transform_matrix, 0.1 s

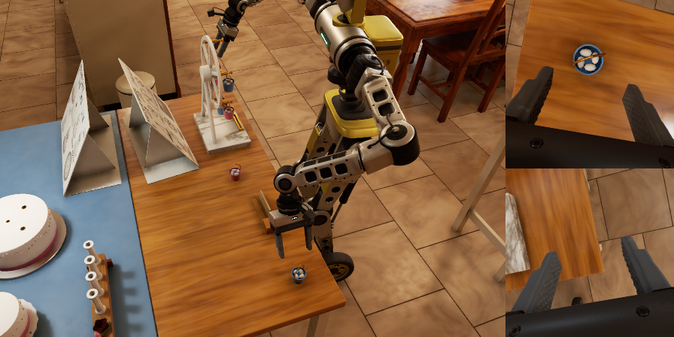R 440 -372 198, 43 9 -90, 19 -98 -1, 62. L 310 578 104, -9 43 -90, 98 19 0, 72. Base. Camera 527 1218 1069, -11 -70 -70, -99 14 1
right matrix: 0.883 0.185 0.432 0.440 0.164 -0.983 0.087 -0.372 0.441 -0.006 -0.898 0.198; gripper: 0.062
left matrix: -0.175 0.981 -0.086 0.310 0.883 0.195 0.428 0.578 0.436 -0.001 -0.900 0.104; gripper: 0.072
base: 0.000 0.000 0.000

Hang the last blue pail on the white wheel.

right matrix: 0.883 0.186 0.432 0.440 0.164 -0.983 0.087 -0.372 0.440 -0.006 -0.898 0.198
left matrix: -0.175 0.981 -0.086 0.309 0.882 0.195 0.429 0.582 0.437 -0.001 -0.899 0.095
